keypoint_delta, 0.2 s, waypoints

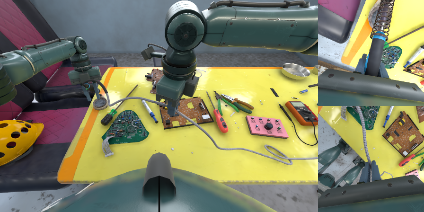R 38 296 256, -1 100 1, 45 0 89, 6. L -285 436 446, 10 94 -33, 94 2 34, 27. Base. Head 0 48. Camera 1163, 0 74 67, 100 0 0

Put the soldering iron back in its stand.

R498535511503500505497500495 L500500500496500499504500502 B500500500
